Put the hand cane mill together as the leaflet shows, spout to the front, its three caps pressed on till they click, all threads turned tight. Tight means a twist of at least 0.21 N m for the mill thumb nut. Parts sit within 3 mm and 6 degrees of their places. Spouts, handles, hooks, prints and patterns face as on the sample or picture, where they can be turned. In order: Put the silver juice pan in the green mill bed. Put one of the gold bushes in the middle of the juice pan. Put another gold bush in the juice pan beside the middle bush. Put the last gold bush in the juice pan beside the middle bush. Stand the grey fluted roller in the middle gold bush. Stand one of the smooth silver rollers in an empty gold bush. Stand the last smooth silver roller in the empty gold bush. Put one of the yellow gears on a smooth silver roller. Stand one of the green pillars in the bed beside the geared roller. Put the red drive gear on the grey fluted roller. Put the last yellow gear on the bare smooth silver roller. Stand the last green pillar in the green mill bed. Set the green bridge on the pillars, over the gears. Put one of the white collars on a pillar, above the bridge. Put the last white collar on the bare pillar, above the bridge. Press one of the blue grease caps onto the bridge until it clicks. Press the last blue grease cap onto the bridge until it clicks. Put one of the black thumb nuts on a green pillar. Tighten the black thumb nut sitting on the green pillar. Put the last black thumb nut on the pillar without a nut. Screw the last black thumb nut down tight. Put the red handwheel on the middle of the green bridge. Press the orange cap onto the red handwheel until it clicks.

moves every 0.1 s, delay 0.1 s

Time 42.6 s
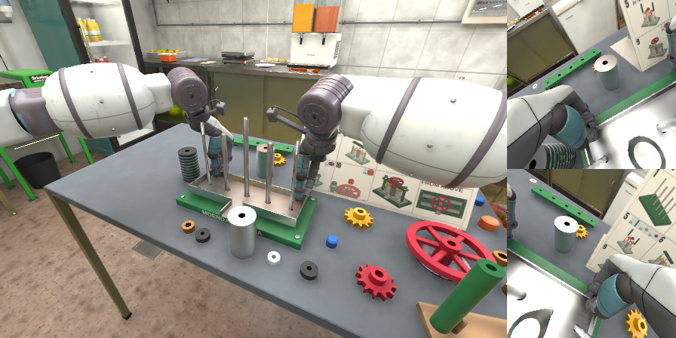C532 R532592366483595474541531586000t522549653i531566655m506567654e615539278 L474592392493595471458470414000t521450652i530433654m506432654e369536325 E527532

hold
hold
hold
R499500500t503533485i498478490m500492496 L500500500500500500500t501470486i499520491m501510495
Rt501514495i499491497m500497499 Lt500487495i499509497m500504498
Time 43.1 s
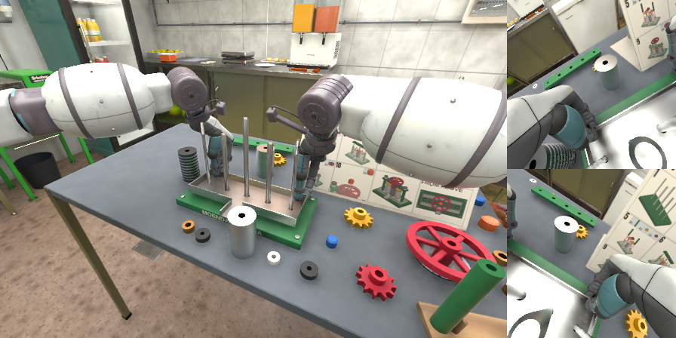C532 R531592366483595474540531586000t521549653i530566655m506567654e615539278 L474592392493595471458471414000t522451652i530433654m506432654e368536325 E527532

R500499500t501500500i501500500m500501500 L501499499t500501500i500499500m499500500
R500499500500500500500t501500500i502501500 Lm500499500
Rt500501499m500501500 Li500499500m500499500
Rt500501499i500502500m500501500 Lt500499499i500499500m500499500
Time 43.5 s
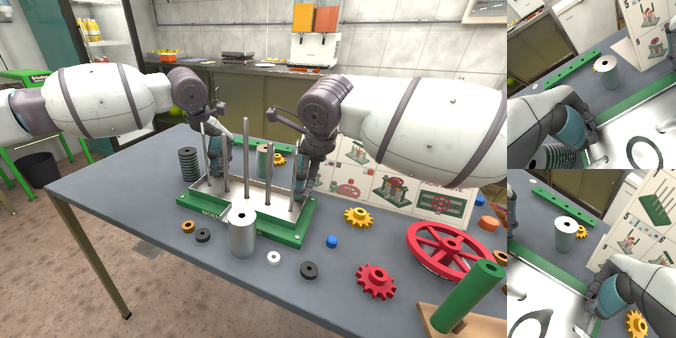C532 R531592366483595475541530586002t522545654i531567655m506568654e615539278 L474592392493595471458470414002t521454653i530431654m506431654e369536325 E527532

Rt500500499i500503500m500503500 Lt501500499i500497500m500497500
Rt500496499i500508500m500506500 Lt501503499i500495500m500495500
Rt500495499i500509499m500506500 Li500495500m500495500
Rt500496500i499509499m500503500 Li500497500m500497500
Rt500499500
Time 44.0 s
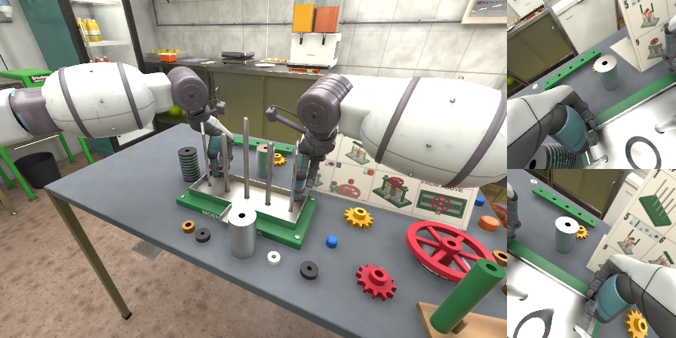C532 R531591366483595475540530586012t522541653i531574654m506574654e615539278 L474592392493595471458470414009t522456652i530427654m506426654e369536326 E527532

R501500500 L499500500
R501499500t500501500 L499499500
R500497500i500500501 L500498500
R500496500i500498501 L500497500t499501501
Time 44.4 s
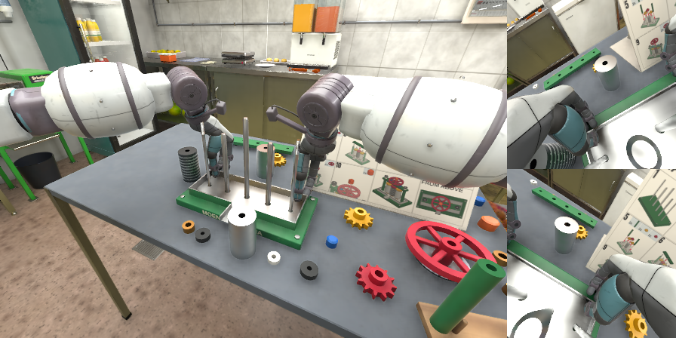C532 R531591366483595474540531586015t522541653i530578654m506574654e615539278 L474592392493595470458470414010t522457652i530426654m506426654e369536325 E527532

Ri500496500 L500497500
Ri500497500
Ri500498500 Lt500501501
hold
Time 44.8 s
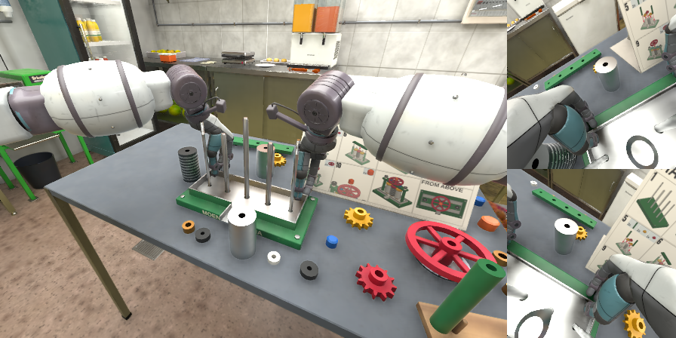C532 R531590366483595474540531586013t522541653i530575655m506574654e615538278 L474591392493595470458470414012t521458653i530426654m506426654e369536325 E527532

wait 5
E495501
E475506
E448512
E429516
